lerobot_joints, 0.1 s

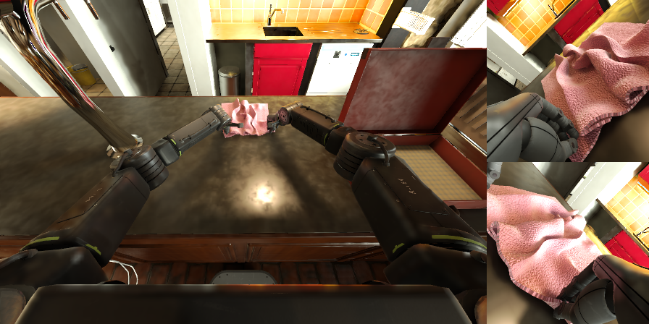R joints 75 16 -89 40 76 -36 11, 733 -129 14, 7 3 -100, 95 31 8, 0, tips 13 33 105, 18 43 106, 3 41 104, -10 38 102, -23 40 92. L joints 66 12 -71 53 32 -56 51, 711 79 17, 8 0 -100, -100 -4 -8, 0, tips 13 -39 101, 18 -49 105, 4 -49 103, -11 -52 103, -25 -54 93. Torso joints 834. Base. Head 0 52. Camera 128 0 537, 62 0 -79, 0 -100 0
{"right_j1.pos": 74.6, "right_j2.pos": 16.2, "right_j3.pos": -88.8, "right_j4.pos": 40.3, "right_j5.pos": 75.7, "right_j6.pos": -35.7, "right_j7.pos": 10.7, "right_grip.pos": 0, "right_thumb_x.pos": 13.0, "right_thumb_y.pos": 32.6, "right_thumb_z.pos": 104.9, "right_index_x.pos": 17.9, "right_index_y.pos": 43.0, "right_index_z.pos": 105.8, "right_middle_x.pos": 2.6, "right_middle_y.pos": 40.7, "right_middle_z.pos": 104.4, "right_ring_x.pos": -10.3, "right_ring_y.pos": 37.9, "right_ring_z.pos": 102.0, "right_little_x.pos": -23.3, "right_little_y.pos": 39.7, "right_little_z.pos": 92.2, "left_j1.pos": 66.0, "left_j2.pos": 11.7, "left_j3.pos": -71.0, "left_j4.pos": 52.9, "left_j5.pos": 32.0, "left_j6.pos": -56.3, "left_j7.pos": 51.3, "left_grip.pos": 0, "left_thumb_x.pos": 12.7, "left_thumb_y.pos": -38.9, "left_thumb_z.pos": 101.2, "left_index_x.pos": 18.4, "left_index_y.pos": -49.4, "left_index_z.pos": 105.0, "left_middle_x.pos": 4.5, "left_middle_y.pos": -49.3, "left_middle_z.pos": 103.2, "left_ring_x.pos": -11.1, "left_ring_y.pos": -51.9, "left_ring_z.pos": 102.9, "left_little_x.pos": -25.0, "left_little_y.pos": -53.6, "left_little_z.pos": 93.0, "t1.pos": 833.9, "forward.pos": 0.0, "left.pos": 0.0, "turn_left.pos": 0.0, "pan.pos": 0.1, "tilt.pos": 51.9}

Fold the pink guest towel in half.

{"right_j1.pos": 74.1, "right_j2.pos": 15.7, "right_j3.pos": -88.6, "right_j4.pos": 39.2, "right_j5.pos": 76.1, "right_j6.pos": -35.5, "right_j7.pos": 9.8, "right_grip.pos": 0, "right_thumb_x.pos": 19.6, "right_thumb_y.pos": 74.9, "right_thumb_z.pos": 74.6, "right_index_x.pos": 15.0, "right_index_y.pos": 16.9, "right_index_z.pos": 91.0, "right_middle_x.pos": 4.3, "right_middle_y.pos": 29.2, "right_middle_z.pos": 97.4, "right_ring_x.pos": -10.3, "right_ring_y.pos": 38.2, "right_ring_z.pos": 101.6, "right_little_x.pos": -23.6, "right_little_y.pos": 40.5, "right_little_z.pos": 92.1, "left_j1.pos": 66.1, "left_j2.pos": 13.4, "left_j3.pos": -71.1, "left_j4.pos": 56.7, "left_j5.pos": 30.3, "left_j6.pos": -57.3, "left_j7.pos": 53.3, "left_grip.pos": 41, "left_thumb_x.pos": 12.6, "left_thumb_y.pos": -15.4, "left_thumb_z.pos": 104.4, "left_index_x.pos": 17.5, "left_index_y.pos": -64.0, "left_index_z.pos": 104.7, "left_middle_x.pos": 3.5, "left_middle_y.pos": -60.8, "left_middle_z.pos": 105.2, "left_ring_x.pos": -10.6, "left_ring_y.pos": -61.9, "left_ring_z.pos": 102.3, "left_little_x.pos": -23.0, "left_little_y.pos": -63.6, "left_little_z.pos": 92.3, "t1.pos": 833.4, "forward.pos": 0.1, "left.pos": 0.1, "turn_left.pos": 0.0, "pan.pos": 0.1, "tilt.pos": 51.9}
